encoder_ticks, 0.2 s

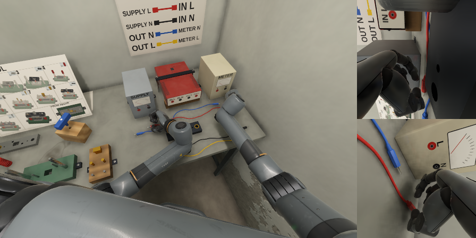R joints 29 12 -32 63 -24 -48 22, 716 -178 17, 30 -51 -81, 93 35 13, 12, tips 17 26 108, 26 66 109, 6 44 75, -13 40 67. L joints 5 9 -38 85 -56 -94 42, 488 229 21, -11 78 -62, -95 -28 -17, 5, tips 18 -31 106, 25 -61 107, 6 -44 73, -13 -40 65. Torso joints 740. Base. Head 12 55. Camera 121 15 634, 56 12 -82, 21 -98 0
2381,2182,1688,2764,1773,1501,2299,12,17,26,108,26,66,109,6,44,75,-13,40,67,2104,2147,1613,3019,1407,979,2530,5,18,-31,106,25,-61,107,6,-44,73,-13,-40,65,740,0,0,2048,2183,2671

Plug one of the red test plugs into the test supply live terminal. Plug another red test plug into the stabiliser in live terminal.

2385,2180,1681,2741,1766,1513,2323,7,17,30,108,26,62,109,6,44,74,-13,40,66,2101,2148,1612,3004,1409,995,2547,4,17,-31,107,25,-60,108,6,-44,75,-13,-40,67,740,0,0,2048,2182,2671
